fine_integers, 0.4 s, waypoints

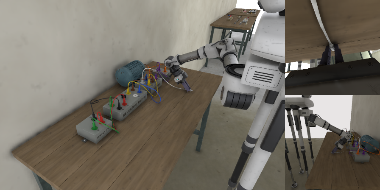R 543 -382 16, -63 -8 -77, 14 -99 0, 13. Base. Camera 229 742 646, 44 -73 -52, -85 -52 0
54302,-38226,1623,29081,2042,-10505,1263,0,0,0

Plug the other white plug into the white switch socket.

54492,-38224,3722,29163,1978,-10319,0,-6,-2,-1
